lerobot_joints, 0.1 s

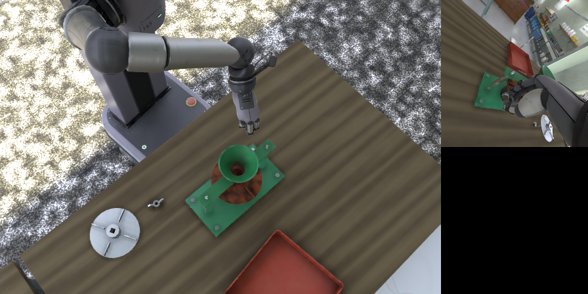R joints 131 18 51 105 88 74 -65, 514 -44 157, 1 0 -100, 80 -60 0, 11, tips 12 27 104, 20 51 105, 5 51 105, -8 35 48. Torso joints 712. Base. Camera 766 -439 1139, -25 28 -93, 74 67 0
{"j1.pos": 131.2, "j2.pos": 18.2, "j3.pos": 51.3, "j4.pos": 104.6, "j5.pos": 88.1, "j6.pos": 74.4, "j7.pos": -64.9, "grip.pos": 14, "thumb_x.pos": 12.2, "thumb_y.pos": 27.3, "thumb_z.pos": 104.5, "index_x.pos": 19.7, "index_y.pos": 50.7, "index_z.pos": 105.2, "middle_x.pos": 4.8, "middle_y.pos": 51.1, "middle_z.pos": 105.0, "ring_x.pos": -8.4, "ring_y.pos": 34.6, "ring_z.pos": 48.3, "t1.pos": 712.5, "forward.pos": 0.0, "left.pos": 0.0, "turn_left.pos": 0.0}

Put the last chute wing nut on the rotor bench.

{"j1.pos": 130.8, "j2.pos": 22.4, "j3.pos": 46.3, "j4.pos": 116.2, "j5.pos": 81.0, "j6.pos": 71.4, "j7.pos": -55.5, "grip.pos": 0, "thumb_x.pos": 13.4, "thumb_y.pos": 37.8, "thumb_z.pos": 101.1, "index_x.pos": 19.1, "index_y.pos": 44.6, "index_z.pos": 103.7, "middle_x.pos": 4.8, "middle_y.pos": 46.2, "middle_z.pos": 103.1, "ring_x.pos": -8.4, "ring_y.pos": 35.1, "ring_z.pos": 47.7, "t1.pos": 712.5, "forward.pos": -0.1, "left.pos": 0.0, "turn_left.pos": 0.0}
